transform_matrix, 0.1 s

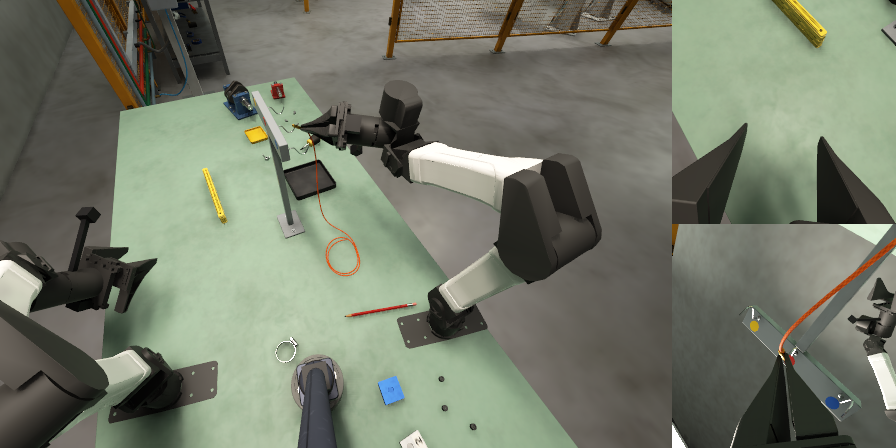R 433 -69 304, 33 94 7, -66 28 -70, 4. L 323 346 112, 55 -28 -79, -53 -85 -7, 75. Head -13 52. Camera -87 -17 638, 60 -14 -79, -22 -98 0
right matrix: 0.674 -0.660 0.331 0.433 -0.186 0.282 0.941 -0.069 -0.715 -0.696 0.068 0.304; gripper: 0.004
left matrix: 0.644 -0.529 0.552 0.323 -0.456 -0.845 -0.278 0.346 0.614 -0.073 -0.786 0.112; gripper: 0.075
head: -0.222 0.909

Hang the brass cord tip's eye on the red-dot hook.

right matrix: 0.675 -0.660 0.331 0.433 -0.185 0.282 0.941 -0.067 -0.714 -0.697 0.068 0.300; gripper: 0.000
